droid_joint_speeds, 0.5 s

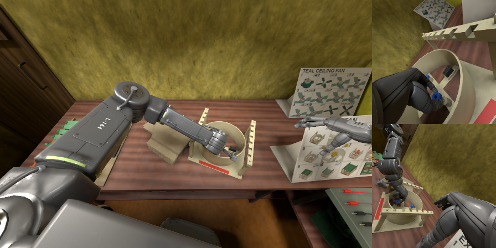R joints -11 85 17 116 114 -50 -24, 450 -302 1083, 11 28 -95, 71 65 27, 81, tips 13 -10 103, 18 89 104, 3 90 105, -11 90 102, -24 88 86. L joints 86 12 -116 101 38 -60 93, 481 -61 870, 1 0 -100, -94 34 -1, 8, tips 13 -23 104, 13 -52 105, 6 -37 56, -9 -36 49, -19 -35 45. Torso joints 751. Base. Head 14 49. Camera 129 17 1419, 64 16 -75, 24 -97 0

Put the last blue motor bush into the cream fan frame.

[0.00, 0.00, 0.00, 0.00, 0.00, 0.00, 0.00, 0.00, 0.000, 0.000, 0.000, 0.000, 0.000, 0.000, 0.000, 0.000, 0.000, 0.000, 0.000, 0.000, 0.000, 0.000, 0.000, -0.06, -0.01, -0.02, -0.04, -0.07, 0.00, 0.02, 1.00, 0.000, 0.000, 0.000, 0.000, 0.000, 0.000, 0.000, 0.000, 0.000, 0.000, 0.000, 0.000, 0.000, 0.000, 0.000, 0.000, 0.000, 0.000, 0.000, 0.00, 0.00]
